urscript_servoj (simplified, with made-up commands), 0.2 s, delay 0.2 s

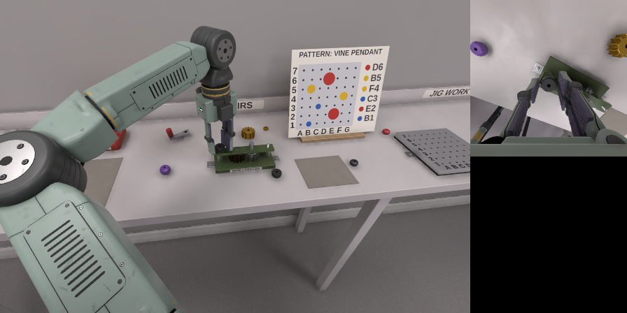R joints -56 106 75 97 72 102 -79, 719 39 71, 0 0 -100, 56 -83 0, 35. Torso joints 556. Camera 240 0 444, 76 0 -66, -1 -100 0
servoj([-0.9687, 1.8426, 1.3129, 1.6880, 1.2594, 1.7825, -1.3862])
rq_move(181)
set_torso([0.556])

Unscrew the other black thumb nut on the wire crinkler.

servoj([-0.9692, 1.8426, 1.3141, 1.6913, 1.2624, 1.7834, -0.4688])
set_torso([0.557])
